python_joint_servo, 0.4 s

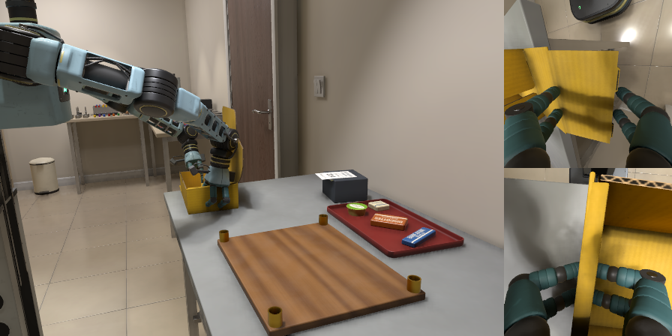R joints 74 1 -115 45 106 -72 -51, 483 -48 7, -25 -2 -97, -5 100 0, 3, tips 19 -11 108, 19 8 107, -19 4 106, -19 -17 107. L joints 58 42 -94 40 136 -63 -121, 517 306 -9, 2 -60 -80, 12 80 -59, 76, tips 19 46 131, 19 -46 131, -19 -46 131, -19 46 131. Torso joints 767. Base. Camera 236 -1130 401, 32 92 -24, 94 -34 -4
right.servo_j([1.289, 0.025, -2.005, 0.794, 1.847, -1.251, -0.891])
right.gripper.move(0.003)
right.move_thumb(0.019, -0.011, 0.108)
right.move_index(0.019, 0.008, 0.107)
right.move_middle(-0.019, 0.004, 0.106)
right.move_ring(-0.019, -0.017, 0.107)
left.servo_j([1.019, 0.732, -1.636, 0.697, 2.372, -1.107, -2.109])
left.gripper.move(0.076)
left.move_thumb(0.019, 0.046, 0.131)
left.move_index(0.019, -0.046, 0.131)
left.move_middle(-0.019, -0.046, 0.131)
left.move_ring(-0.019, 0.046, 0.131)
torso.move(0.767)
base.move(0.000, 0.000, 0.000)

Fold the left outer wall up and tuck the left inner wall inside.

right.servo_j([1.282, 0.023, -2.005, 0.788, 1.848, -1.245, -0.893])
right.gripper.move(0.000)
right.move_thumb(0.019, -0.002, 0.103)
right.move_index(0.019, 0.001, 0.104)
right.move_middle(-0.019, 0.001, 0.105)
right.move_ring(-0.019, -0.012, 0.104)
left.servo_j([1.012, 0.729, -1.617, 0.714, 2.385, -1.121, -2.106])
